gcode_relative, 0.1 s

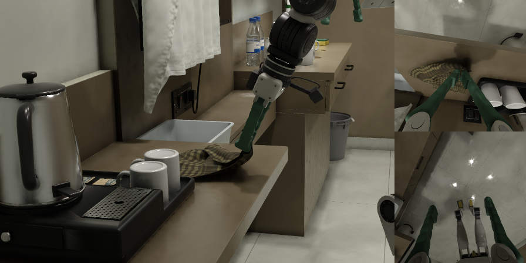R 512 23 1011, 0 0 -100, 0 -100 0, 124. L -50 755 825, 30 28 -91, -69 72 0, 2. Camera -1189 1466 1182, 86 -45 -24, -47 -88 -3

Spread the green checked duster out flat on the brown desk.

T1 G91 G1 X0.0 Y-0.1 Z0.0
T2 G91 G1 X-7.2 Y0.2 Z-13.6 A0.5 B-0.7 C0.5 S4.8
